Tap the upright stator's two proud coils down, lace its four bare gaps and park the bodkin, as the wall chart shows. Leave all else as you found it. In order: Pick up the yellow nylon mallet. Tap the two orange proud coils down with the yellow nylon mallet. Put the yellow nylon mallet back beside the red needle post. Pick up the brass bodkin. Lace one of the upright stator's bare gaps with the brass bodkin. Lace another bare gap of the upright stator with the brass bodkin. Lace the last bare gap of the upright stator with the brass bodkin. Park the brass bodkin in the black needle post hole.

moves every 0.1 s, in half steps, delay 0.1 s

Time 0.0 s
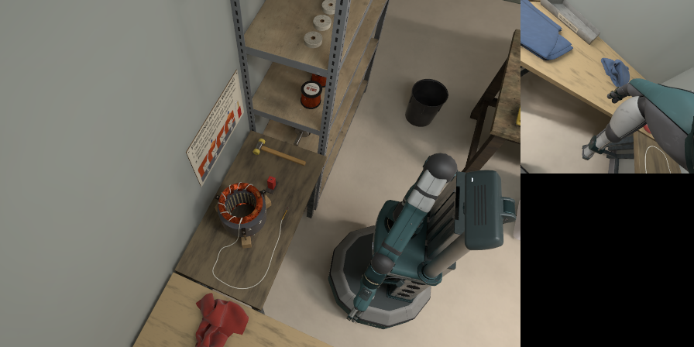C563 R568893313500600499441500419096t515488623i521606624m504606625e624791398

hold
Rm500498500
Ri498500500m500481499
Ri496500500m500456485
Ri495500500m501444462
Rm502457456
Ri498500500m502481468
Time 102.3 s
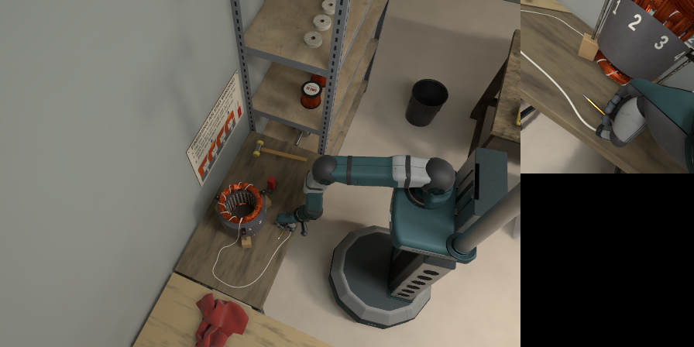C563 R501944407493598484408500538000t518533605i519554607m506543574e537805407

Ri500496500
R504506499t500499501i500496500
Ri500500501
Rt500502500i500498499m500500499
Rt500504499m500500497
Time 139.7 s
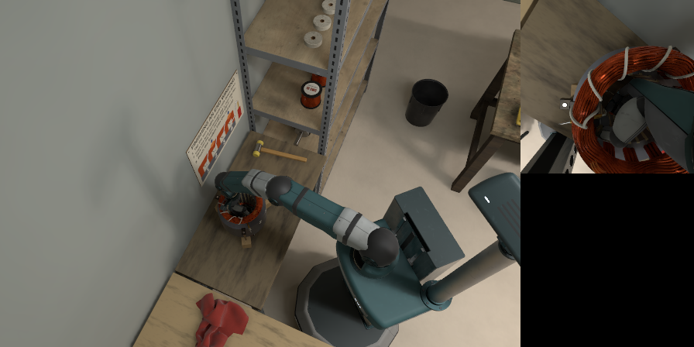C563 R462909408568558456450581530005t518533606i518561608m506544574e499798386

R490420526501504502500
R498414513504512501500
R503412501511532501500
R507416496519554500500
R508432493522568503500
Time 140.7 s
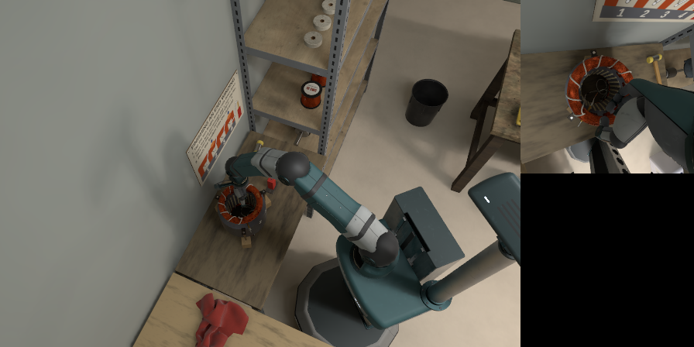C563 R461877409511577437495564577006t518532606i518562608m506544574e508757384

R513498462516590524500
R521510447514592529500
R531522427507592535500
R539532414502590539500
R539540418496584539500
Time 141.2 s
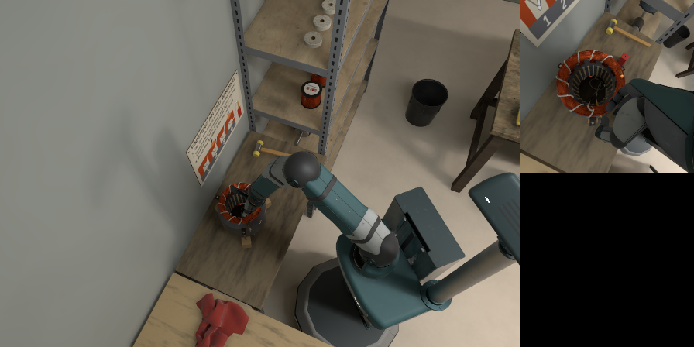C563 R464879397447577463541561568006t518532606i518562608m506544574e513743375

R530546431488578535500
R517554456485564526500
R508562480484552516500
R499576498487542511500
R497582505487534506500
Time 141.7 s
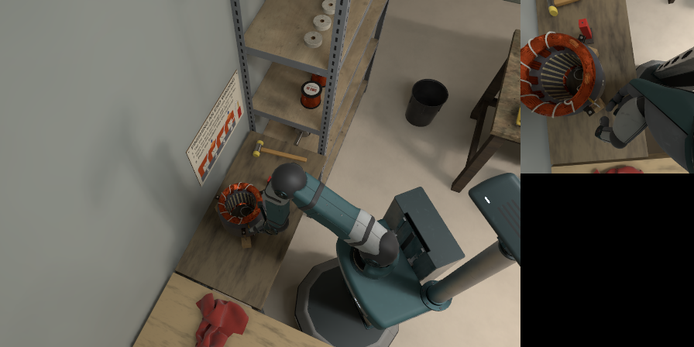C563 R469892386419559497555577531006t518532606i518562608m506544574e505750371

R497558505492520502500
R501522502
R503502501
hold
R499500503500500500500
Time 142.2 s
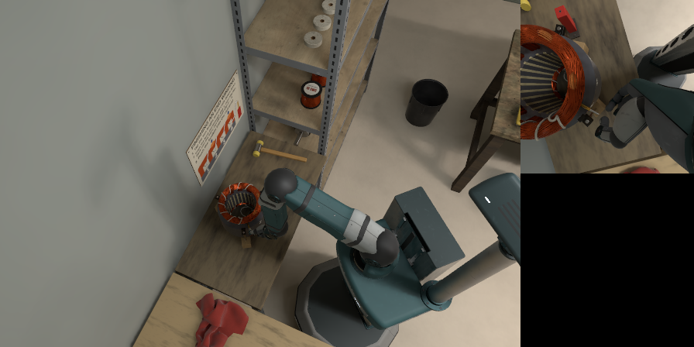C563 R468902387418557505556580521006t518532606i518562608m506544574e499762373

R495504512500502500500
R495508523
R491512524501502502500
R487512519501502502500
R482514510
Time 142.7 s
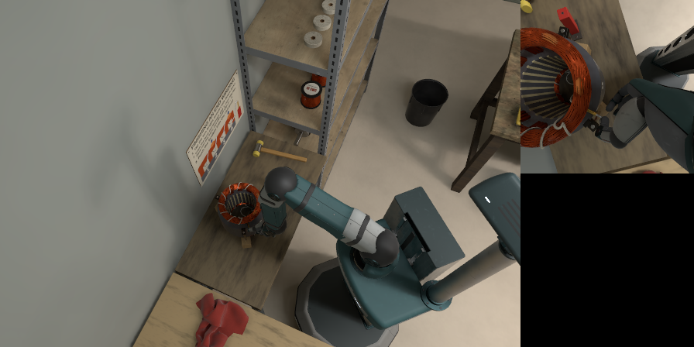C563 R466904391418556506556580521006t518532606i518562608m506544574e499763375

R482514504
R488508502
R496504501
hold
R500500500
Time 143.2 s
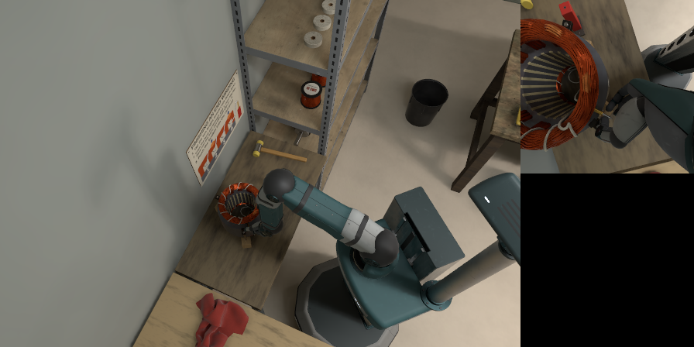C563 R463906392417556506556580521006t518532606i518562608m506544574e498766375

Rt500505500i501494500
hold
hold
Ri501494499
Ri501494499
Rt500501500
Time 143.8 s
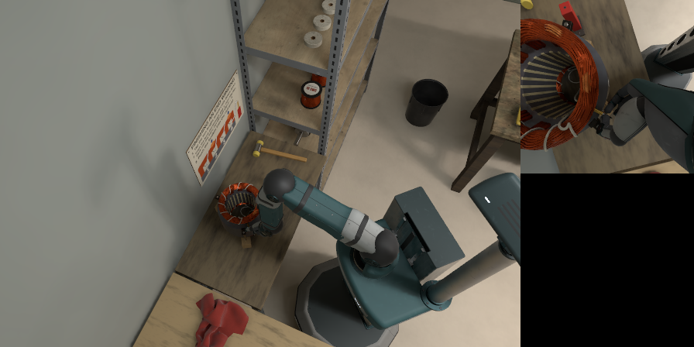C563 R463906392417556506556580521000t518536607i519556608m506544574e498766375

Rt500499499i500499499
Rt500501498i500498498m500500499
Rm500500497
Ri500498500
Rt500501500m500500497
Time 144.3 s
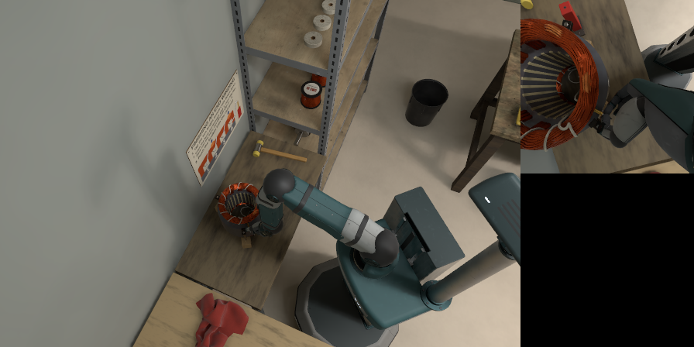C563 R463906392417556506556580521000t518537605i519552607m506544573e498766375

Rm500500497
Rt500502500i500498499m500500497
hold
R503500495t500503499m500500498
R508498479498500501500
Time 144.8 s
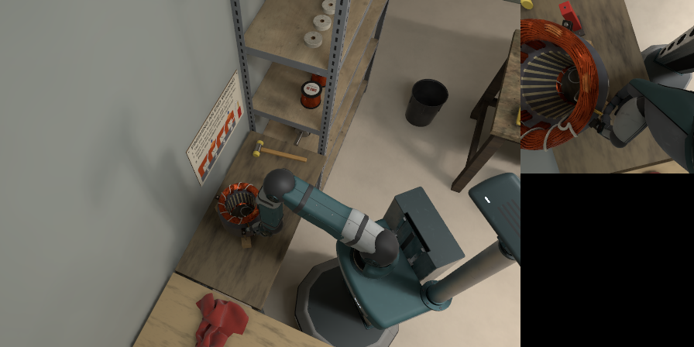C563 R463906392417556506556580521000t518537606i519551607m506544568e498766375

R513496462
R516496453496500501500
R516498451m500500499
R516498453496498501500
R516496453496498501500
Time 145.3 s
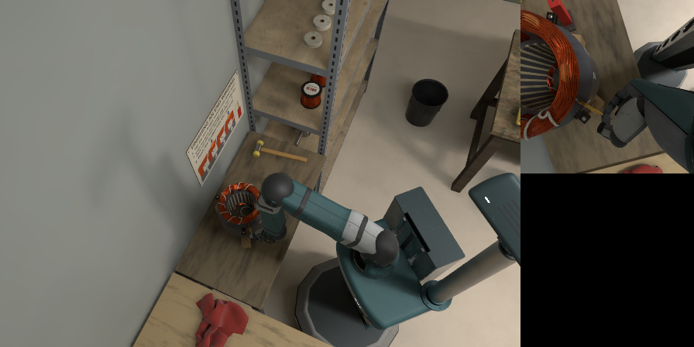C563 R467905384417556505556581519000t518537606i519551607m506544567e496765371

R515490455
R512482460497500503500
R508468472
R505460484498498501500
R502472493
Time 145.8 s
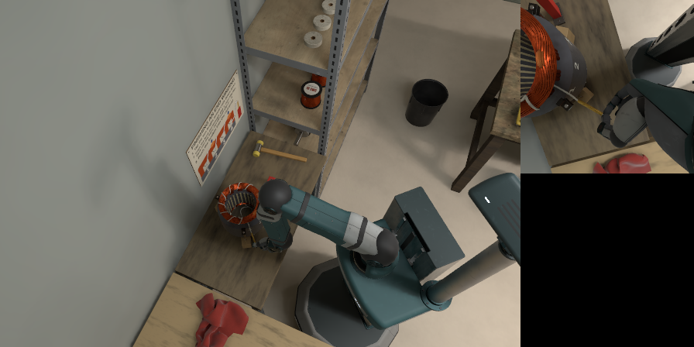C563 R470901373416554503554582517000t518537606i519551607m506544566e495761365

hold
hold
hold
hold
hold
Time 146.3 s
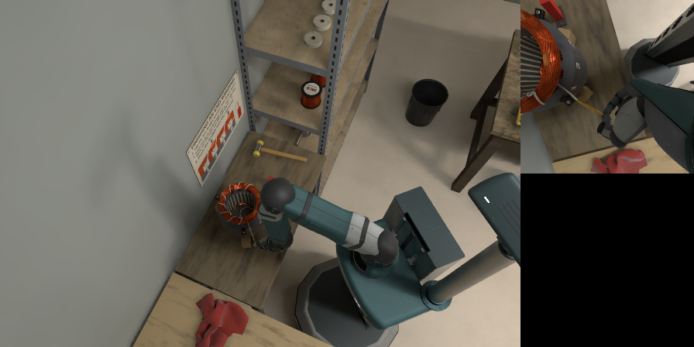C563 R471898373416555503554582517000t518537606i519551607m506544566e497758363

hold
hold
hold
R500500500500500500500
R499476503502492493500
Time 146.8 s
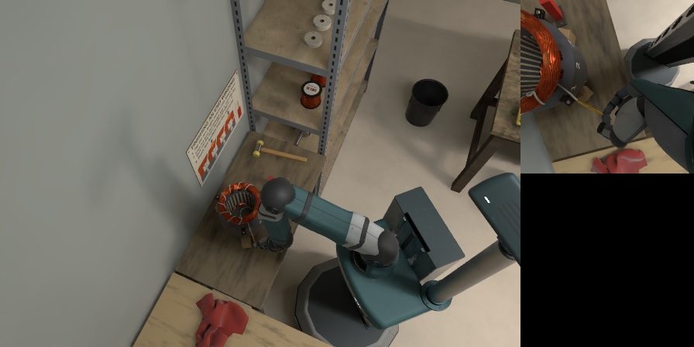C563 R471898373416555503554582517000t518537606i519551607m506544566e497758363

R495416510506468479500
R491362518510444472500i501496498
R490340522512432473500t500503499m500501499
R491344524514426479500t500504499i501496497m500501498
R486350528517422486500i501495497
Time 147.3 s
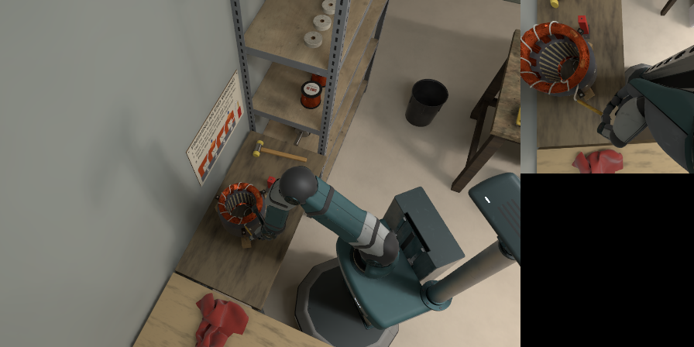C563 R470875375429568481557571541000t518537606i520551608m506544566e513735360

R480354530520418491500m500500498
R478358530523412494500t501504498
R475360533527410498500
R473364534531408498500
R471366533534406500500
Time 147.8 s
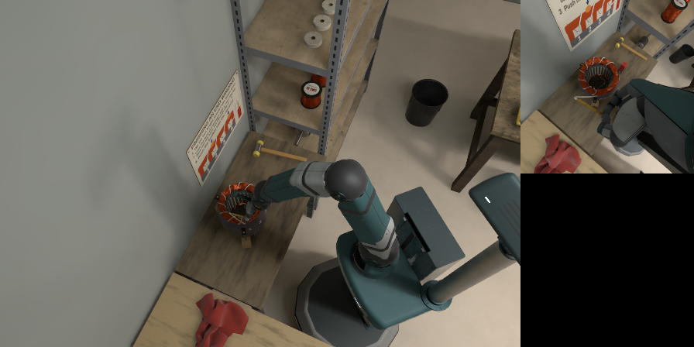C563 R467839381460579454515555582000t518537606i520551608m506545564e539717353

R469366533537406498500
R468364531540408500500
R470366531544410498500
R471366528546412498500
R473368528547418497500
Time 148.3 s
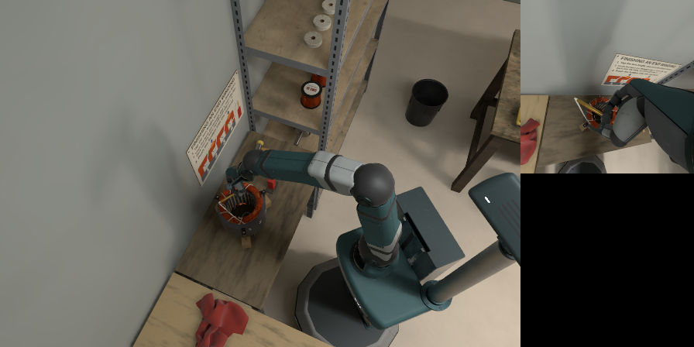C563 R461804391497594466445526579000t518537606i520551608m506545563e551712347

R475366525548422499500
R478364524550430498500
R481362521550436498500
R485360519548442499500
R485358518548448499500
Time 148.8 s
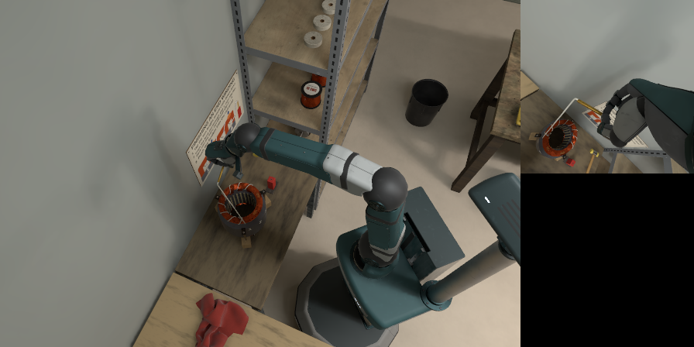C563 R455769399506599512405502533000t518537606i520551608m506545563e557711343

R487356519551452500500
R489356518551454502500
R489356518554460504500
R489354518554464505500
R490354520555468507500
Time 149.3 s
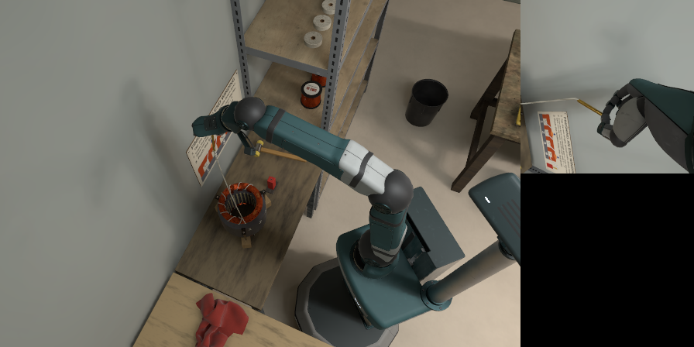C563 R451731405491584554401496489000t518537606i520551608m506545563e559710342

R492354520556472509500
R492352520558476511500
R492350520556480511500
R492350520557484513500
R492364520548490512500
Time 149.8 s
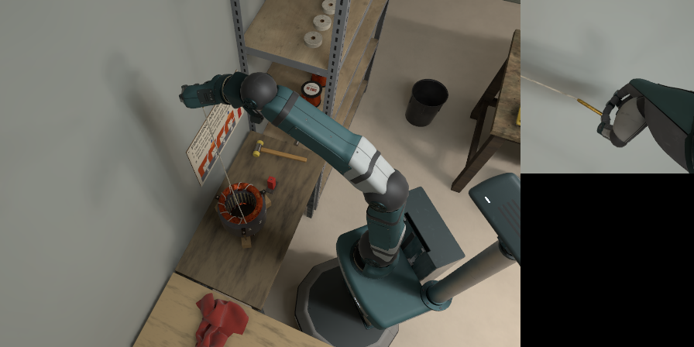C563 R448692411469547582407500465000t518537606i520551608m506545563e556711344

R491396518528496508500
R492436513
R494474508503500501500
hold
R504498501
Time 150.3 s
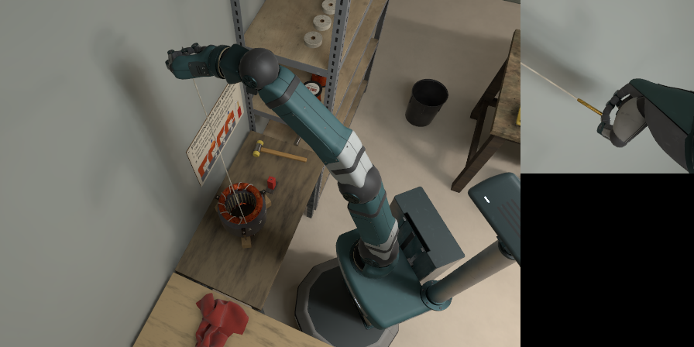C563 R446668414463527589408504461000t518537606i520551608m506545563e544715351

hold
hold
hold
hold
hold
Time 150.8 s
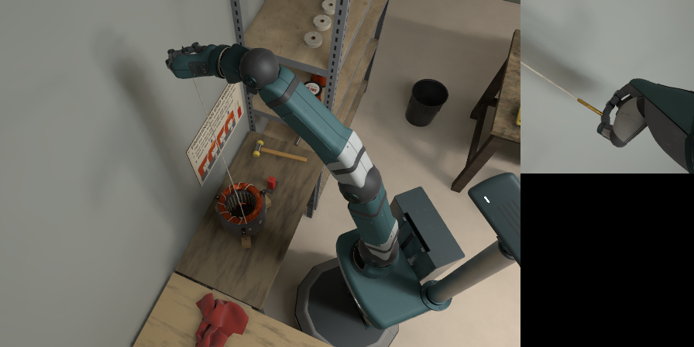C563 R446668415463526589408504461000t518537606i520551608m506545563e545714350

hold
R498500501
hold
R501508502499500498500
R503548503495502497500
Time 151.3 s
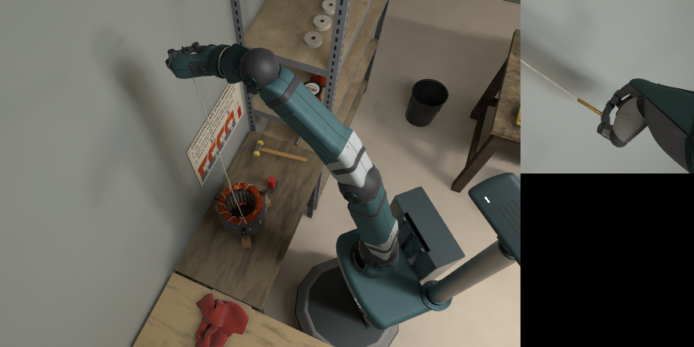C563 R446668415463526589408503461000t518537606i520551608m506545563e544715351

R506592506490504495500
R511622507485506494500
R511638509483506493500
R508646510482506491500
R506648511482506491500
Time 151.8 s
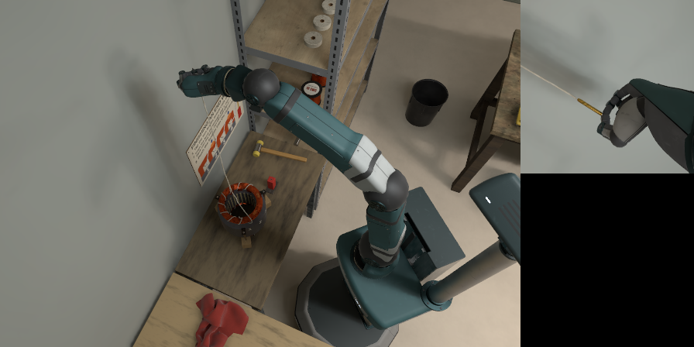C563 R448691416467535588407504464000t518537606i520551608m506545563e558711343

R508648510482506491500
R508646510482508489500
R508644512482508489500
R508646512482508489500
R508648512484508490500
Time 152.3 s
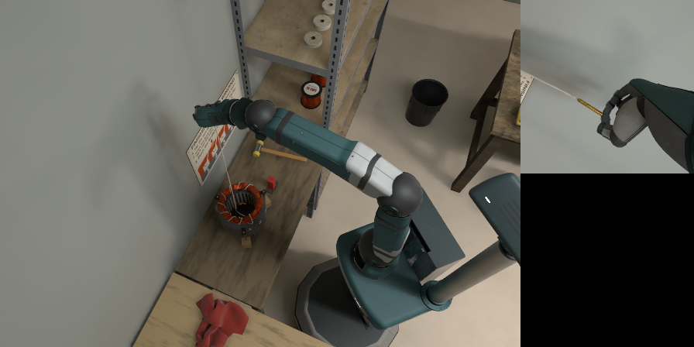C563 R450730419476550583405506469000t518537606i520551608m506545563e564710340

R508646512484508490500
R508644512484508488500
R508644512484508488500
R508644512484508488500
R511646513484510488500
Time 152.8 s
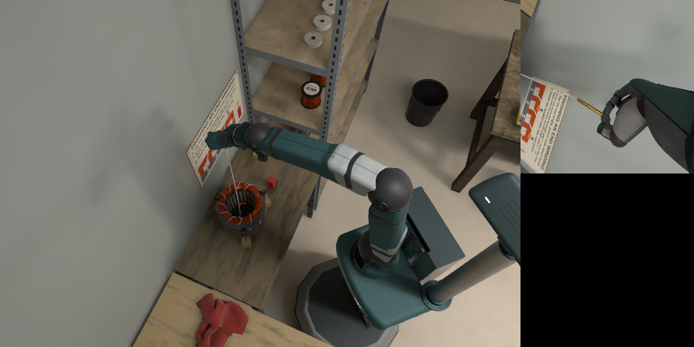C563 R453768422487563576404511474000t518537606i520551608m506545563e558711344

R511644513484510488500
R511646515484510488500
R509646516486508488500
R511646515486508488500
R511646515486510488500
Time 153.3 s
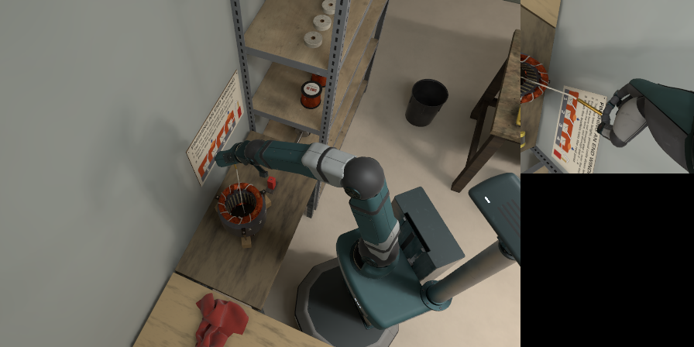C563 R456806426500574567404518480000t518537606i520551608m506545563e545715354

R509644514484510488500
R506646511484510488500
R505646509483508487500
R502644506485508486500
R499646503484508488500
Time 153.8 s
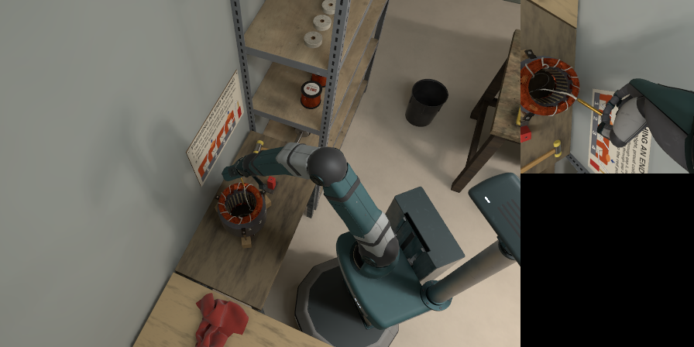C563 R459844429514582555405526485000t518537606i520551608m506545563e526729370

R496646501484508488500
R496646501485508486500
R497610499489506491500
R499554496494502496500
hold
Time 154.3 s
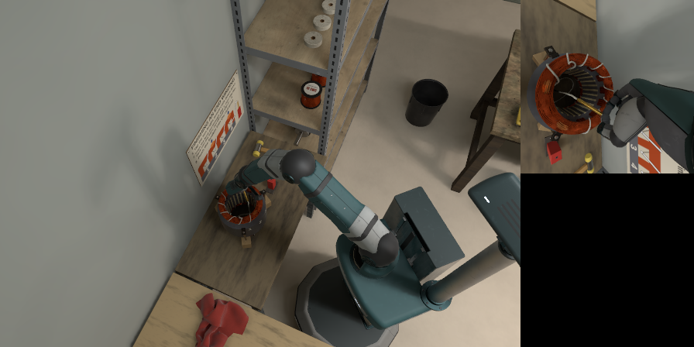C563 R459881429528586542407536488000t518537606i520551608m506545563e511752382

hold
hold
hold
hold
R498498501
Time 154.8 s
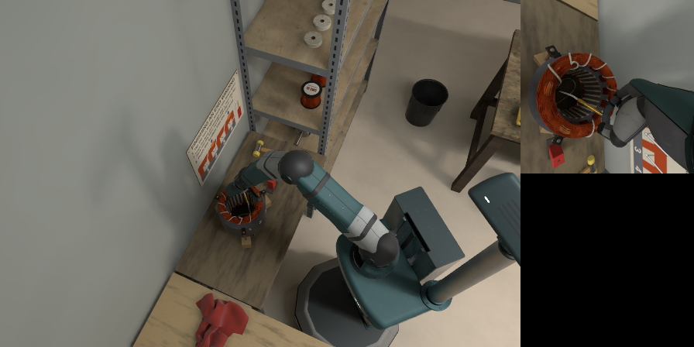C563 R459882429528586542408536488000t518537606i520551608m506545563e510753382

hold
hold
hold
hold
hold
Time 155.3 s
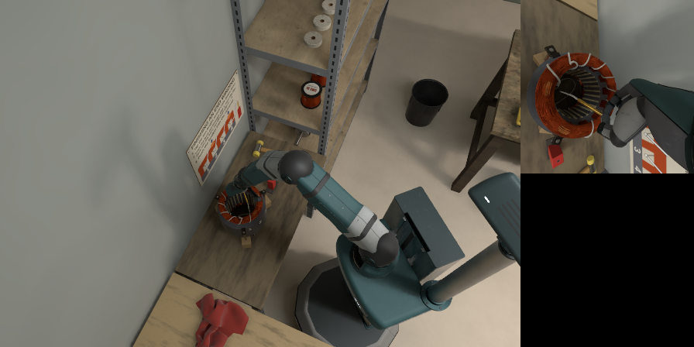C563 R458882429528586542407536488000t518537606i520551608m506545563e510753382

hold
hold
R498516501501496497500
R497532499501490496500
R497542499498492492500
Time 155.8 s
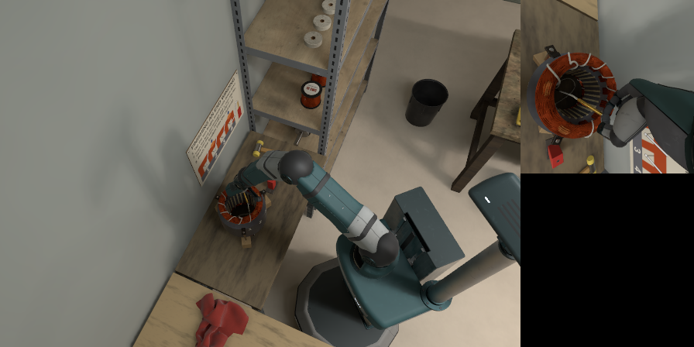C563 R458883429528586542408536487000t518537606i520551608m506545563e510754383

R497538499493498492500
R499536496491502490500
R500534494490502489500
R501532491487502485500
R505530490486502482500
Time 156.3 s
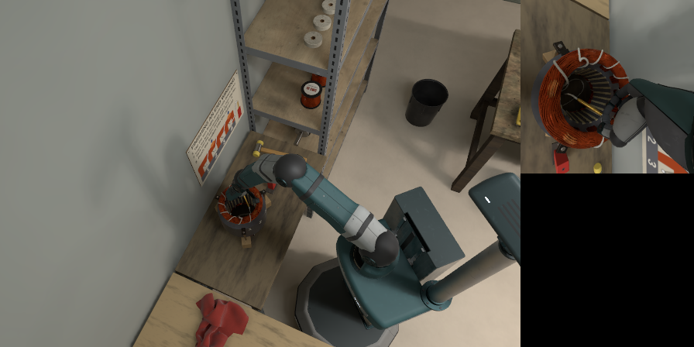C563 R458893428534586538411543482000t518537606i520551608m506545563e506763385

R508528487482502478500
R512524484482502476500
R513522481479502473500
R514522479478502471500
R517522474478502471500
